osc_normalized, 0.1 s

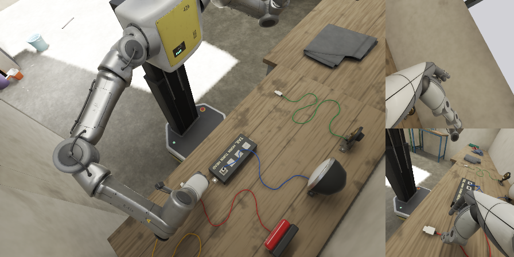R 461 -431 932, -30 -10 -95, 9 99 -13, 31, tips 13 18 134, 16 84 136, 7 47 80, -11 44 71. L 578 232 1348, 63 -76 16, -78 -62 12, 104, tips 9 10 133, 25 -112 135, 6 -113 135, -11 -113 131. Camera 697 -497 1728, -43 29 -86, 77 62 -17

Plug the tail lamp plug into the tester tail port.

[0.000, -0.057, -0.031, 0.072, 0.128, -0.008, 0.40, 0.000, 0.000, 0.000, 0.000, 0.000, 0.000, 0.000, 0.000, 0.000, 0.000, 0.000, 0.000, 0.000, 0.000, 0.000, 0.000, 0.000, 0.000, -1.00, 0.000, 0.000, 0.000, 0.000, 0.000, 0.000, 0.000, 0.000, 0.000, 0.000, 0.000, 0.000]
